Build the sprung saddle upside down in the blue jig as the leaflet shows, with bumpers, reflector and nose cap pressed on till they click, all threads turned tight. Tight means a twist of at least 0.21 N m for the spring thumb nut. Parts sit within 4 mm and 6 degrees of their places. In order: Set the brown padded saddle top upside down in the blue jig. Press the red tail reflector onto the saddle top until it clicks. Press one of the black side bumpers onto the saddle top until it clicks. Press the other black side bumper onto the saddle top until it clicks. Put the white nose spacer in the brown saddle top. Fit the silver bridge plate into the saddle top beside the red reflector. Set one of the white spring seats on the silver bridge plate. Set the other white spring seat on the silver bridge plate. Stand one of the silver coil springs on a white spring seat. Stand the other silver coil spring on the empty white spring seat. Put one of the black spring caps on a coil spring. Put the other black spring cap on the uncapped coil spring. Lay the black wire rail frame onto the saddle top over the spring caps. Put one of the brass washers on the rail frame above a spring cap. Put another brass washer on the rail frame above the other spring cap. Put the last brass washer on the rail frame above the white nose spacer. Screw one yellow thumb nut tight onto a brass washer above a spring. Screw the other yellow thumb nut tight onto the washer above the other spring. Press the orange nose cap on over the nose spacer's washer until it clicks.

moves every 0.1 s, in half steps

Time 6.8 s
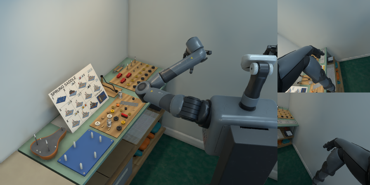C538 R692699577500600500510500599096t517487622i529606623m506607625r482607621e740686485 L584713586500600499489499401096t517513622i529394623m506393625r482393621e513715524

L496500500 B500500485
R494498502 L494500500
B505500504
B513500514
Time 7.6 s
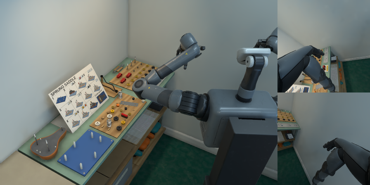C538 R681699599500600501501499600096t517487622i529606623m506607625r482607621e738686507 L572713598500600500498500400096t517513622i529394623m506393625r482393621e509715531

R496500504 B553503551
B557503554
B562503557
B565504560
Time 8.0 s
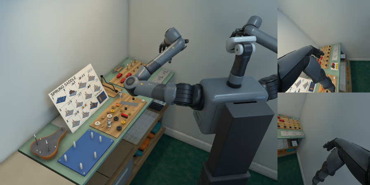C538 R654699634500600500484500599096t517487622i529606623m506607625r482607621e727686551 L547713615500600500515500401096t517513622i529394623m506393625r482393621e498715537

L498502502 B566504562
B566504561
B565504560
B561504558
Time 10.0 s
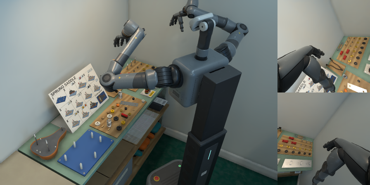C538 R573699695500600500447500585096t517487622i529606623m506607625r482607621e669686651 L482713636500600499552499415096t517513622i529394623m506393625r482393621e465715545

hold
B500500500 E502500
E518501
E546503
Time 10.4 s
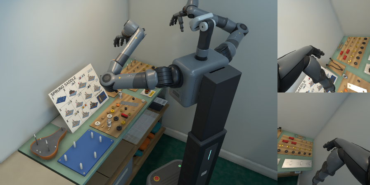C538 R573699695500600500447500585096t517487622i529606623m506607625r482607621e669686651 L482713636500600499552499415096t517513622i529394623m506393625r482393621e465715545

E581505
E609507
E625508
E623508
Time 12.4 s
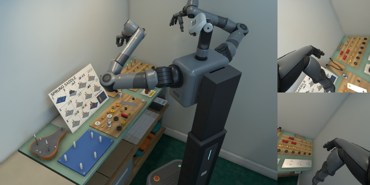C538 R573699695500600500447500585096t517487622i529606623m506607625r482607621e669686651 L482713636500600499552499415096t517513622i529394623m506393625r487460574e465715545

hold
Lr500500496
L495496495t500495501i500504501m500505500e497490492
L486488488498498502500e491474481
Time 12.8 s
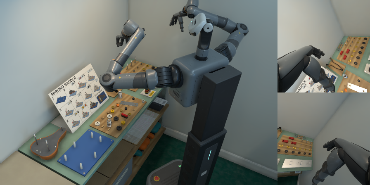C538 R573699695500600500447500585096t517487622i529606623m506607625r482607621e669686651 L481713635500600499553499415096t517511622i529396624m506395625r487460567e465715544

L474494473499496504500t500494502i500504501m500505500e491472463
L460518459497494505500t500494501i499506500m500505500e494492444
L446538447495492505500m500505500e498504428
L437546442493492507500
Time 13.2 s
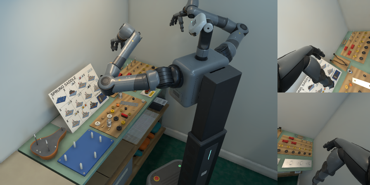C538 R574699695500600500447500585096t517487622i529606623m506607625r482607621e669686651 L472717625496600496557499418085t517504624i528403625m506402625r487460567e463712533

L435548438493492509500t500498500i500501500
L435548438493490509500t500499500
L437550438493490509500
L437550438493490509500
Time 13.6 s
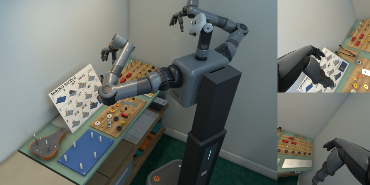C538 R573699695500600500447500585096t517487622i529606623m506607625r482607621e668686651 L457728612490599491562499422083t517503624i528404625m506403625r487460567e466713514

L435550438493490509500i500499500e524520440
L435550438493490507500e527526446
L435550438493490507500
L435550438491490509500
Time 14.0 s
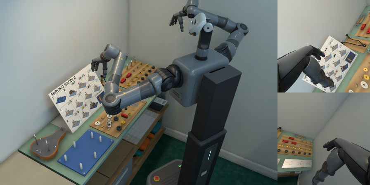C538 R573699695500600500447500585096t517487622i529606623m506607625r482607621e669685651 L443739598486598485568499427084t517503624i528403625m506403625r487460567e472717501

L437550438491492509500
L437550438493492509500
L435550438493490509500
L435550438491490507500
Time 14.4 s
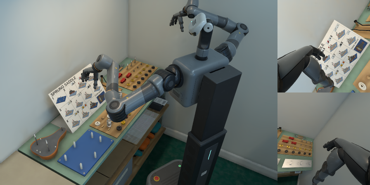C538 R573699695500600500447500585096t517487622i529606623m506607625r482607621e669686651 L428750584481596479573499432084t517503624i528403625m506403625r487460567e478720492

L435550438491490507500
L437550438491490507500
L437550438491490507500
L435548438493492507500e512502484
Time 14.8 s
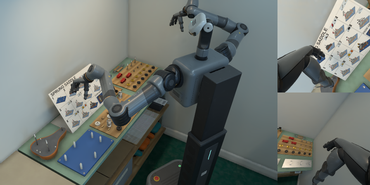C538 R573699695500600500447500585096t517487622i529606623m506607625r482607621e669686651 L414761570478593471578498437084t517503624i528403625m506403625r487460567e482722488

L435550438493492507500e509500489
L435550438491490507500
L437550440491490507500
L435550440491490507500
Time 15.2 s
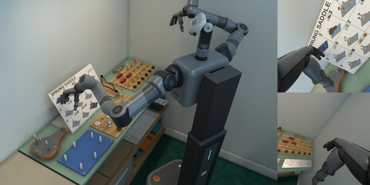C538 R573699695500600500447500585096t517487622i529606623m506607625r482607621e669686651 L400772556476590463582498443084t517503624i528403625m506403625r487460567e483723486

L435550438493492507500
L435550438493492507500
L442556443491490507500
L449566453493492507500
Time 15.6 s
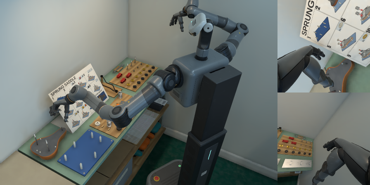C538 R573699695500600500447500585096t517487622i529606623m506607625r482607621e669686651 L386784543475586456586499449084t517503624i528403625m506403625r487460567e482727489

L461572463495494505500
L475570477
L486560490
L495544497500500502500
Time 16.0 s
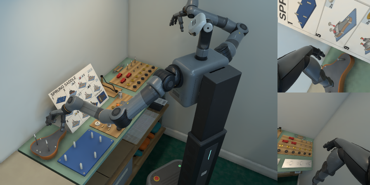C538 R573699695500600500447500585096t517487622i529606623m506607625r482607621e669686651 L381798538475585454587499451084t517503624i528403625m506403625r487460567e482733495

L500528500
L502514500
L502508502
hold
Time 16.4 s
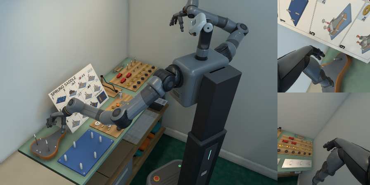C538 R573699695500600500447500585096t517487622i529606623m506607625r482607621e669686651 L381802538475585454587499451084t517503624i528403625m506403625r487460567e483736496

hold
hold
L500514500506500497500t500498500i500501500m500501500e498498500
L502530502511500494500t500493501i500504501m500504500r500500498
L502536500509500495500t500498500i500502500m500501500r500500499
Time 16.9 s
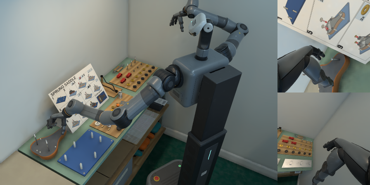C538 R573699695500600500447500585096t517487622i529606623m506607625r482607621e669686651 L381805539476587457587499451080t517501624i528404625m506404625r487460567e483736497

L502538500506500497500t500492501i500505501m500504500r500500498
L502538500t500503499i500500499m500499500r500500501
L502536502m500499500
L500532502m500499500
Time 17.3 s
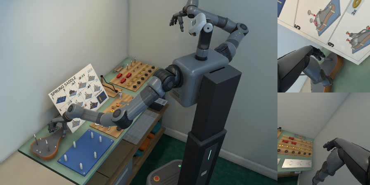C538 R573699695500600500447500585096t517487622i529606623m506607625r482607621e669686651 L381813539478589460587500451077t517499624i528406625m506405625r487460566e484740500

L502530500i500499500
L500516500
hold
L500500500
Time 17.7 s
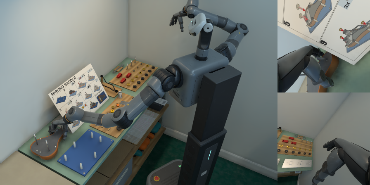C538 R573699695500600500447500585096t517487622i529606623m506607625r482607621e669686651 L381817539477589460587500451080t517502623i528405625m506405625r487460567e484742502

Lt500496500i500503500m500503500
Lt500493500i499505500m500505500
Li499505500m500505500
Lt500494500i499505500m500505500
Lt500494500i499505500m500505500
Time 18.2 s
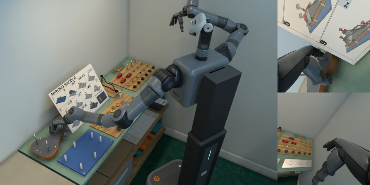C538 R573699695500600500447500585096t517487622i529606623m506607625r482607621e669686651 L381817539477589460587500451068t517495623i527411625m506410625r487460567e484742502

Lt500494500i499505500m500505500
Lt500499500i499505500m500505500
Li499505500m500505500
Li500505500m500499500
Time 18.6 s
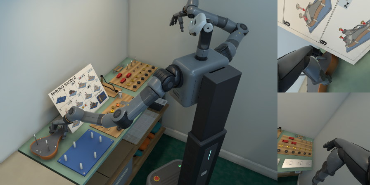C538 R573699695500600500447500585096t517487622i529606623m506607625r482607621e669686651 L381817539477589460587500451060t517493623i527417625m506414625r487460567e484742502

Li500505500m500499500
Li500501500
Lt500485500i500506500m500508499r500500499
Lt501471497i499512499m500515498r500500497
Lt503460492i499518497m500519496
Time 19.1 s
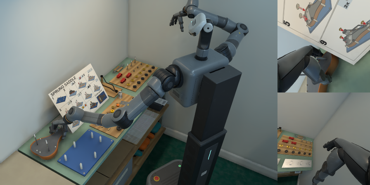C538 R573699695500600500447500585096t517487622i529606623m506607625r482607621e669686651 L381817539477589460587500451057t517491624i527419625m506416625r487460566e484742502

Lt503462492i499519497r500500497
Lt503462491i498520496m500519495r500500497
Lr500500497
Lr500500497
hold
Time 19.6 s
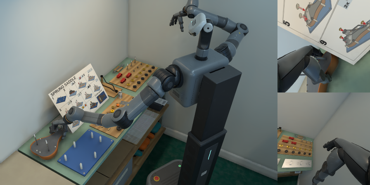C538 R573699695500600500447500585096t517487622i529606623m506607625r482607621e669686651 L381817539478589460587500451055t517490624i527420625m506416624r487460561e484742502

L500496498m500519496r500499497
L497480496495500505500
L495462493485500508500
L493454491479500511500r500499498
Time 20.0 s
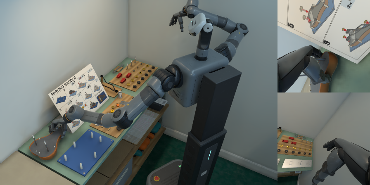C538 R573699695500600500447500585096t517487622i529606623m506607625r482607621e669686651 L381813538475586455587500451055t517490624i527420625m506416625r487459558e484741501

L492452489476500513500
L492452485481500511500
L492450483489500506500
L492442483
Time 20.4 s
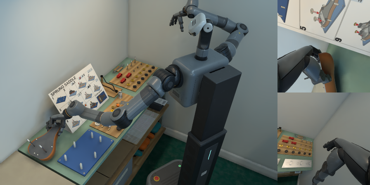C538 R573699695500600500447500585096t517487622i529606623m506607625r482607621e669686651 L379803534469577445587499451054t517490624i527420624m506417625r487458557e483738498

L498432488
L515426494e499458462
L536428497496500503500e508458454
L568452495493500505500e521470449
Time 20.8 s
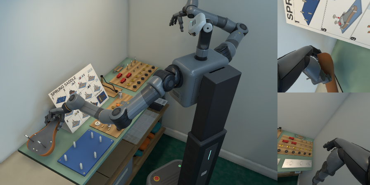C538 R573699695500600500447500585096t517487622i529606623m506607625r482607621e669686651 L381788533469577444587500451054t517490624i527420624m506417625r487458557e483729490

L594482493491498505500
L606498491488498504500
L606500491488500504500
L608502491489500506500
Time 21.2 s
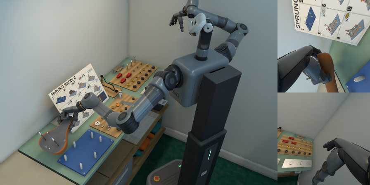C538 R573699695500600500447500585096t517487622i529606623m506607625r482607621e669686651 L403786531466572440587499450054t517490624i527420624m506417625r487458557e493727478

L608504491489498506500e539494464
L604502492489498506500e534492471
L602504492489500506500e537496473
L592504493490500503500e531498479
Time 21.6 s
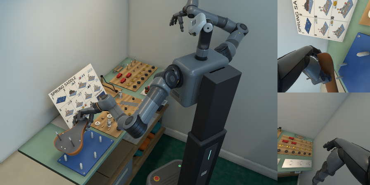C538 R573699695500600500447500585096t517487622i529606623m506607625r482607621e669686651 L425786529463566435587500450054t517490624i527420624m506417625r487458557e502725471

L576506494492498503500e522500487
L552514497492500503500
L526522498
L510518501
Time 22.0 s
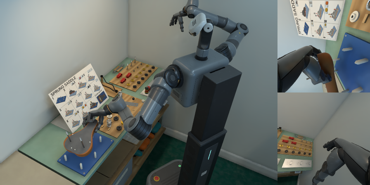C538 R573699695500600500447500585096t517487622i529606623m506607625r482607621e669686651 L437789528462563433587500450054t517490624i527420624m506417625r487458557e505726469

L504510499498498500500
L504502499
hold
hold
